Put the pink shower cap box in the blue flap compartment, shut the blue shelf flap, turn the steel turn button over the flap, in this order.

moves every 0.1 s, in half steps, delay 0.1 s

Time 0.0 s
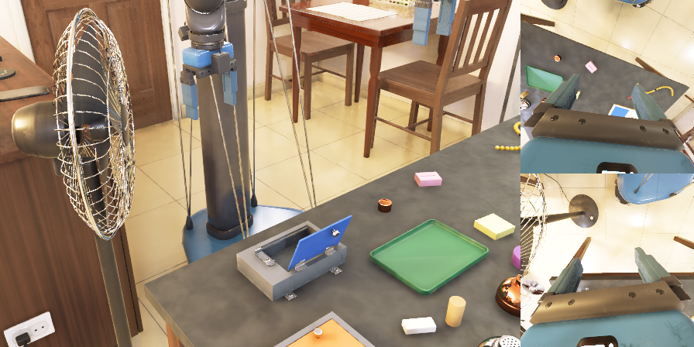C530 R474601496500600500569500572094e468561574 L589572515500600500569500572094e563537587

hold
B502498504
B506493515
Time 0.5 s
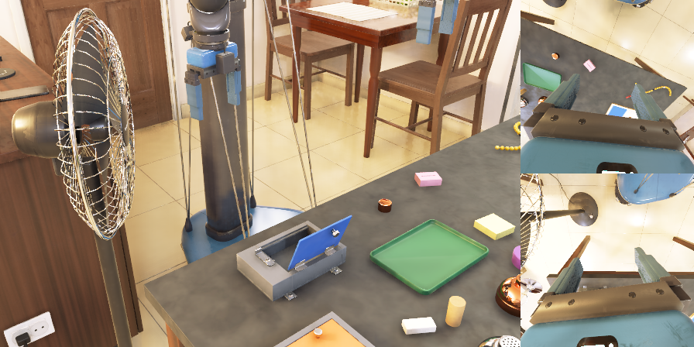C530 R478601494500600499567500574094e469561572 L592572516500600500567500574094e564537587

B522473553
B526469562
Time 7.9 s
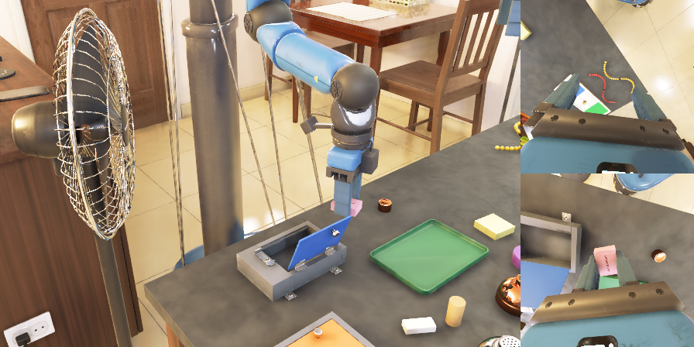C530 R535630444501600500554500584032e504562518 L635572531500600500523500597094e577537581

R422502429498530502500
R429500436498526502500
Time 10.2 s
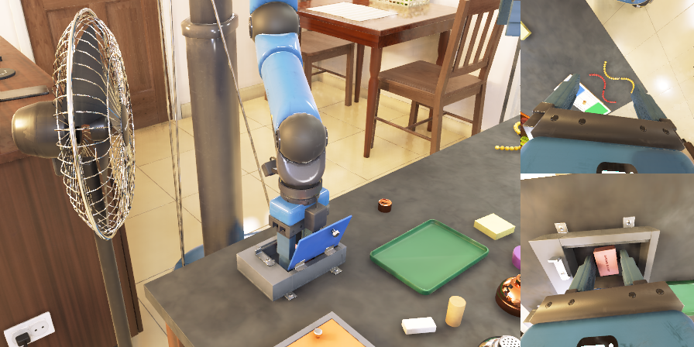C530 R514643424500600500574500567047e506560500 L635572531500600500523500597094e577537581

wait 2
R500488500
R500472500
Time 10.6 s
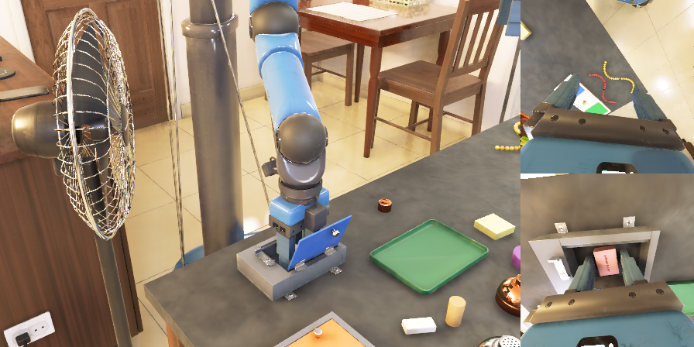C530 R514643424500600500574500567047e506560500 L635572531500600500523500597094e577537581

R502450500502502502500
R507430495507502505492
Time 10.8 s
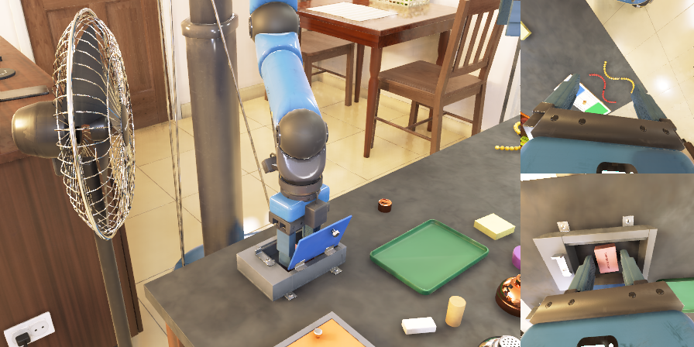C530 R514640424500600500574500567047e506560501 L635572531500600500523500597094e577537581

R518418487514504512500
R528414476524506520486
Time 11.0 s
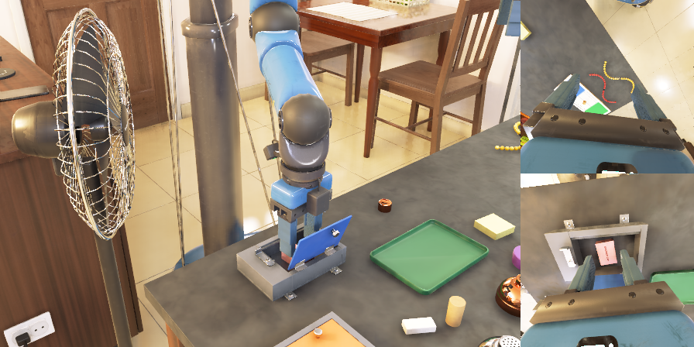C530 R515632424498600502575500566047e506560501 L635572531500600500523500597094e577537581

R539418466529508523500
R543428459529510523485
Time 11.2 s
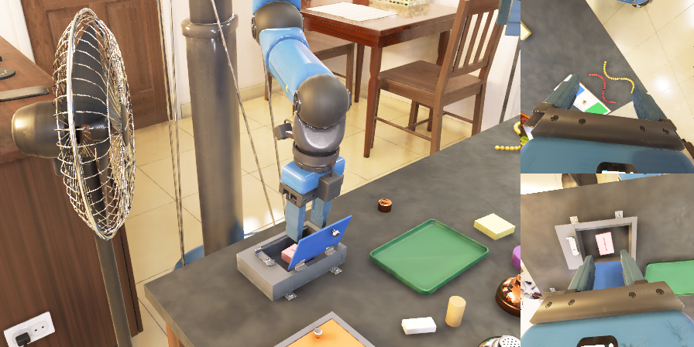C530 R517623421492599510576500565047e509559494 L635572532500600500523500597094e577537581

R548452452526508522500
R547478449524506518500 L500500500
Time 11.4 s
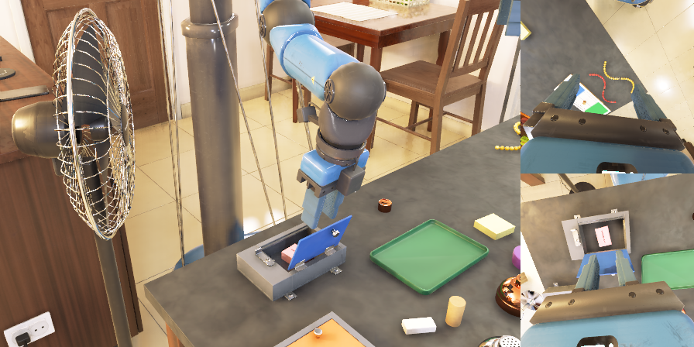C530 R522615417484596521579500562032e513555482 L635572531500600500523500597094e577537581

R534506465516504511500
R516526485507504507500
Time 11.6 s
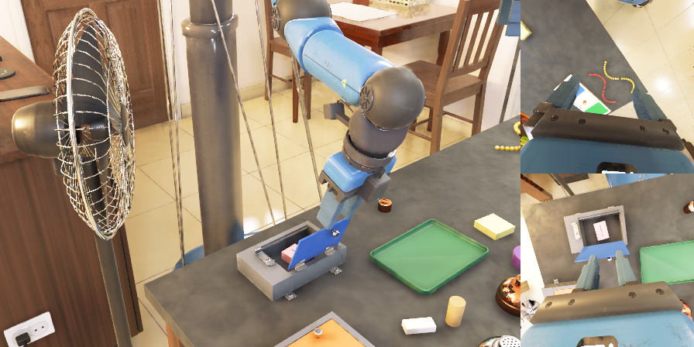C530 R528613411478593530580500560032e518548470 L635572531500600500523500597094e577537581

R502534502
R494532509500500500500
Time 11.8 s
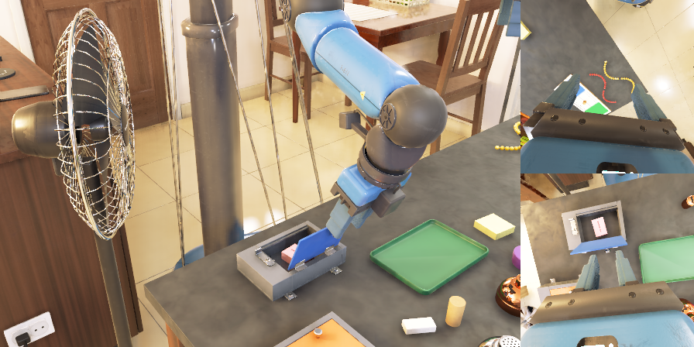C530 R530616409475591534581500559032e521543464 L635572531500600500523500597094e577537581

R492526510
R495518507
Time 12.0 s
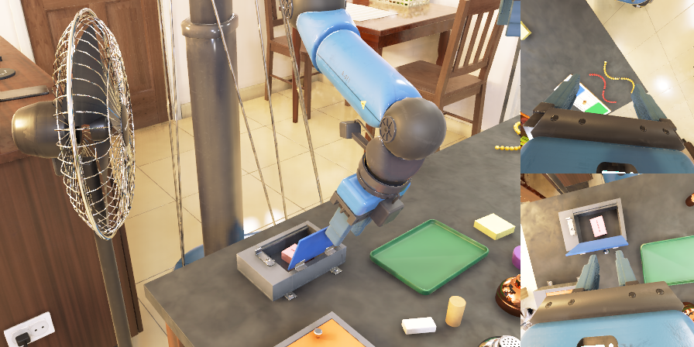C530 R529619410475591534581500559032e521543463 L635572531500600500523500597094e577537581

R498510502
R498506502
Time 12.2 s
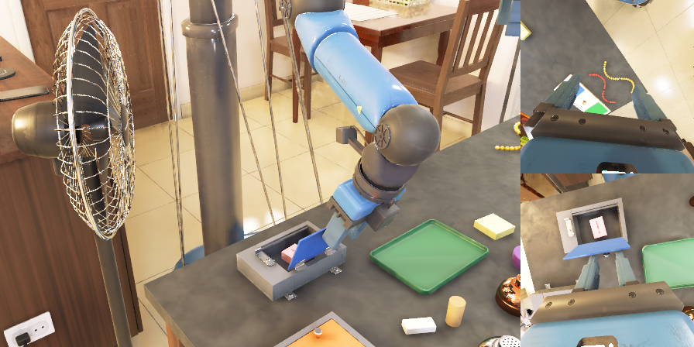C530 R528621411475591534581500559032e521543463 L635572531500600500523500597094e577537581

R498504502
hold
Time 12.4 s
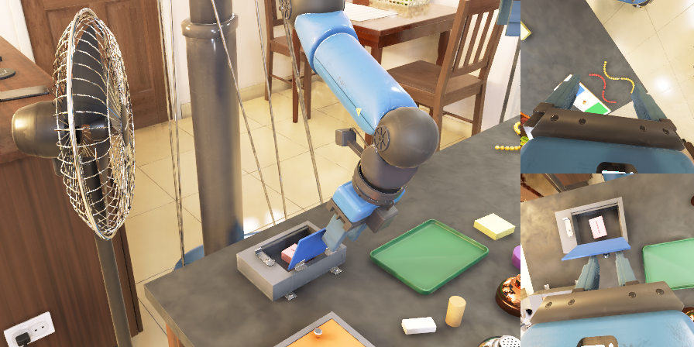C530 R528622411475591534581500559032e521543463 L635572531500600500523500597094e577537581

hold
R500498500500500500477
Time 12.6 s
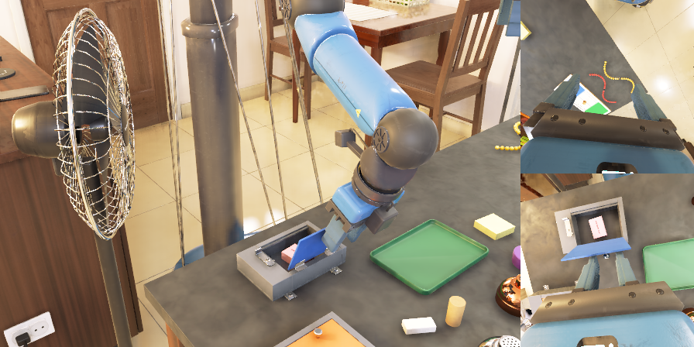C530 R528622411475591534581500559032e521543463 L635572531500600500523500597094e577537581

R500500500
hold
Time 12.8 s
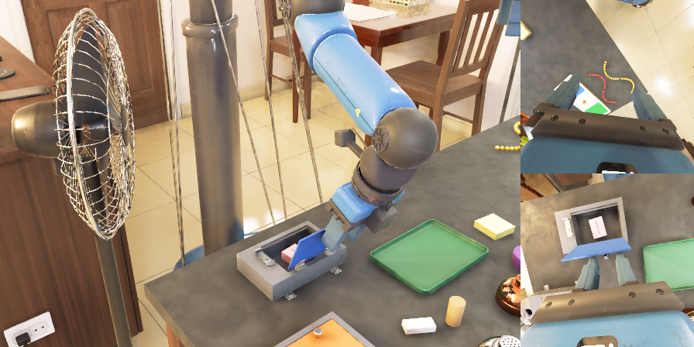C530 R528622411475591534581500559032e521543463 L635572531500600500523500597094e577537581

hold
hold
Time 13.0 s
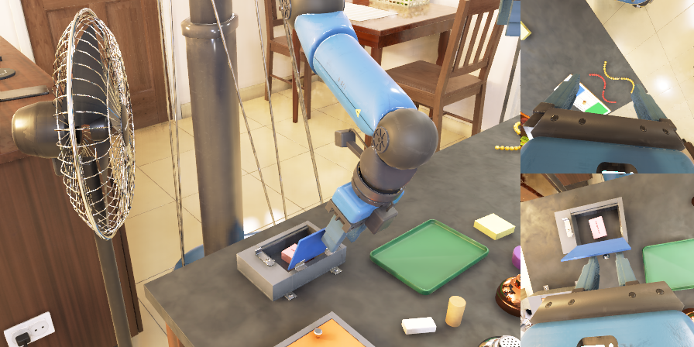C530 R528622411475591534581500559030e521543463 L635572531500600500523500597094e577537581

hold
hold
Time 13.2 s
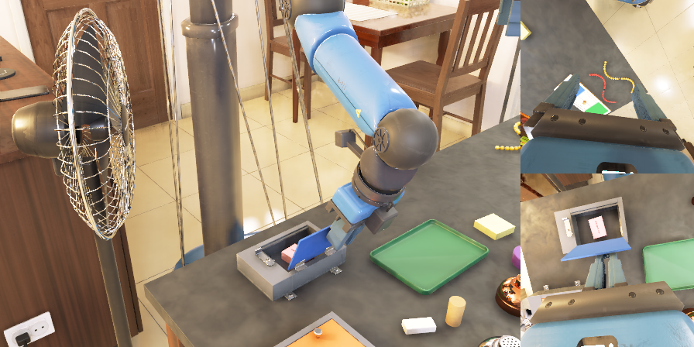C530 R528622411475591534581500559012e521543463 L635572531500600500523500597094e577537581

hold
R495496505497500496497
R490492512493500493500
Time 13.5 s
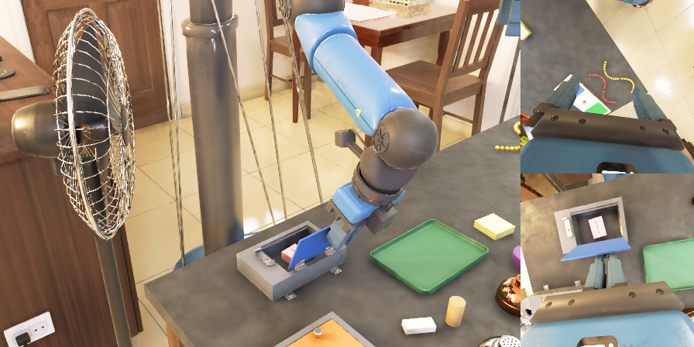C530 R528622411475591534581500559011e521543463 L635572531500600500523500597094e577537581

R480490524486500490500
R472492536481500487500
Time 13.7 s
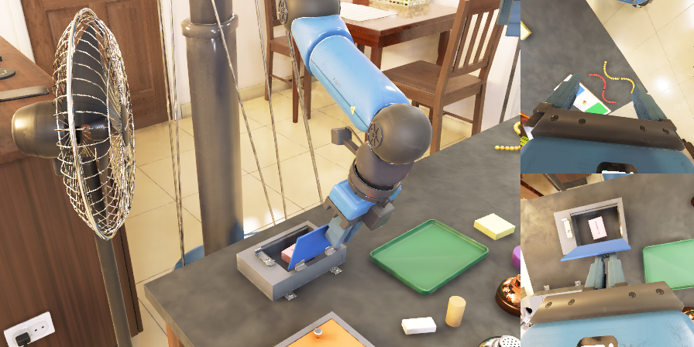C530 R528622412478592532581499559011e519546468 L635572531500600500523500597094e577537581

R467498541479500486500
R467506543479500484500
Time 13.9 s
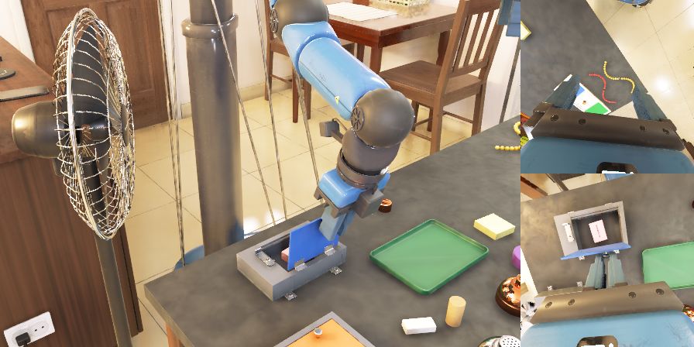C530 R525620416482595525581500558011e515552477 L635572531500600500523500597094e577537581

R469516540479500484500
R472524536479500486500
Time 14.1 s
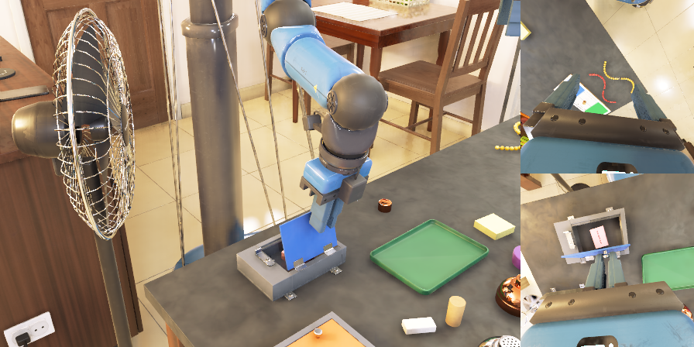C530 R522621420488598517581500558011e511557488 L635572532500600500523500597094e577537581

R475532531479500484500
R479538528479500484500
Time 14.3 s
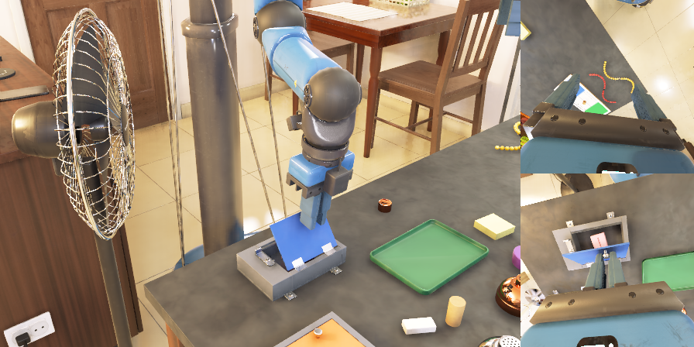C530 R519623424494599509581500559011e508560498 L635572532500600500523500597094e577537581

R483540519479500486500
R488538512481500487500
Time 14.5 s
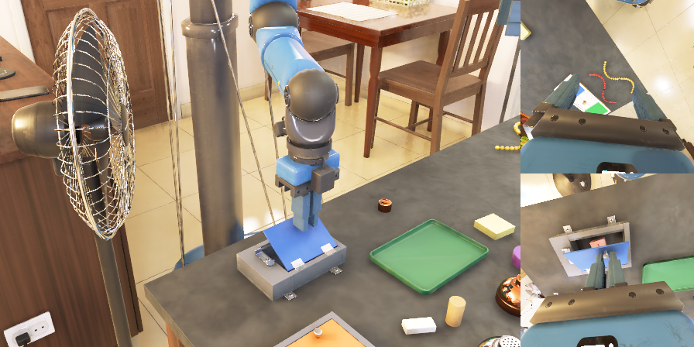C530 R516627428501600500581500559011e506561506 L635572532500600500523500597094e577537581

R493528507488500492500
R496516503495500497500
